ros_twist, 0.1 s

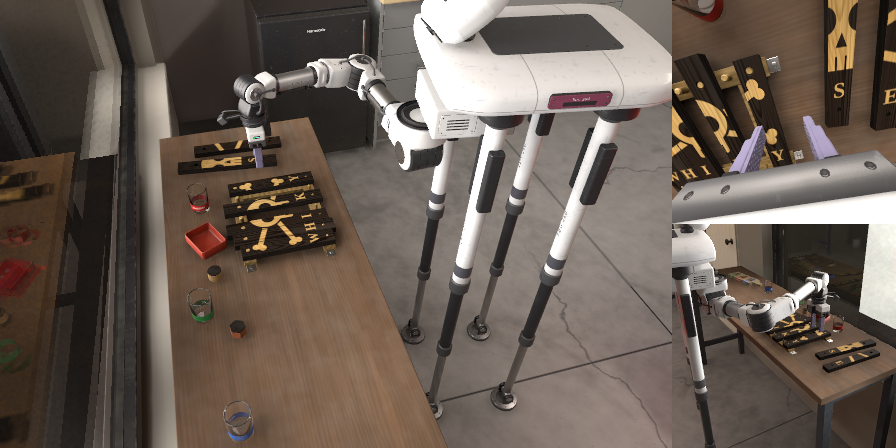R 669 -179 102, -1 1 -100, 13 -99 -1, 53. Base. Camera 568 1154 1073, -7 -72 -69, -100 10 0

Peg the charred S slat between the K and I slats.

twist: {linear: {x: 0.159, y: -0.168, z: 0.004}, angular: {x: 0.00, y: 0.01, z: -0.13}}
gripper: {position: 0.056}
cmd_vel: {linear: {x: 0.000, y: 0.000}, angular: {z: 0.00}}
